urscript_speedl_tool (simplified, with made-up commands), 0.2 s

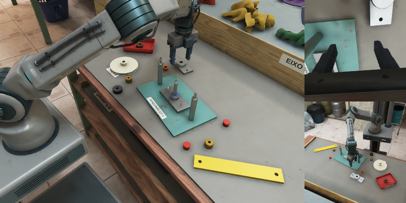R 117 545 801, 0 100 0, 88 0 48, 65. Base. Camera 661, 0 70 71, 100 0 0

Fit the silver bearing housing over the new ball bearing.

speedl(in_tool([0.173, 0.142, 0.086, 0.00, 0.00, 0.00]), a=5)
rq_move(103)
set_base([0.000, 0.000, 0.00])
